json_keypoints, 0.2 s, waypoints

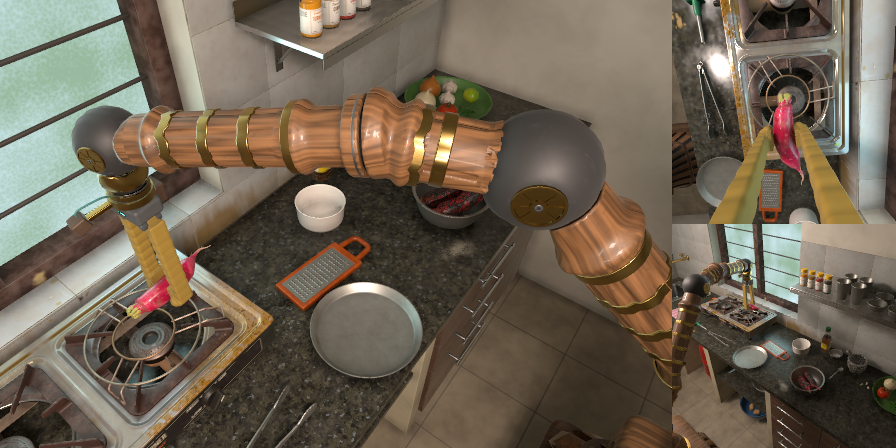R 987 393 221, -1 -1 -100, 100 5 -1, 40. Camera 394 653 947, 44 -56 -71, -79 -62 0
{"arm": {"points": [988.3, 394.4, 340.9, 957.0, 391.8, 221.2, 1017.3, 394.8, 220.6]}}

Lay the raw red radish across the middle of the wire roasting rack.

{"arm": {"points": [1013.9, 463.7, 327.1, 989.9, 462.3, 206.8, 1040.6, 464.9, 207.4]}}
